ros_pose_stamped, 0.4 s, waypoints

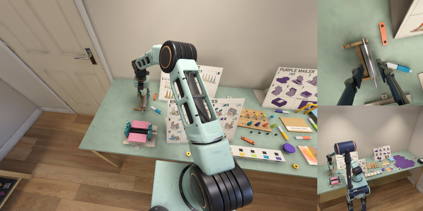R 565 312 80, 1 0 -100, -1 -100 0, 42. Base. Head 6 53. Camera -7 143 754, 60 6 -80, 11 -99 0
pose: {position: {x: 0.5650, y: 0.3119, z: 0.0803}, orientation: {x: 1.000, y: -0.006, z: 0.003, w: 0.001}}
gripper: {position: 0.0417}
base: {forward: 0.0000, left: 0.0000, turn_left: 0.000}
head: {pan: 0.106, tilt: 0.926}

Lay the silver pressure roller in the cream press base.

pose: {position: {x: 0.5613, y: 0.3146, z: 0.0388}, orientation: {x: 1.000, y: -0.006, z: 0.001, w: 0.002}}
base: {forward: 0.0000, left: 0.0001, turn_left: 0.000}
